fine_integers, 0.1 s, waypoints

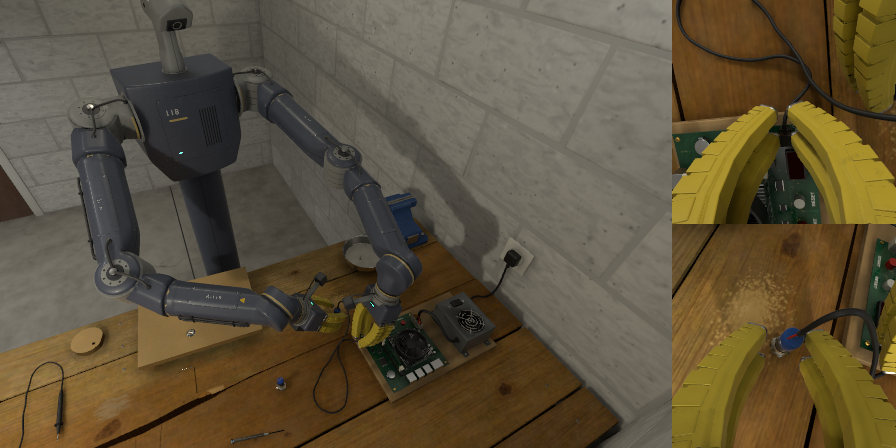R 692 79 26, 4 72 -69, 99 4 10, 34. L 803 85 43, 0 -35 -94, -97 21 -8, 8. Camera 1117 -296 871, -57 48 -67, 62 79 4
69241,7904,2616,-17008,-18371,-8249,3384,80317,8496,4297,18030,-22655,4065,823

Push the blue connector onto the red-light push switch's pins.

69298,7863,2642,-17012,-18374,-8246,3219,80319,8484,4203,18126,-22582,4091,0
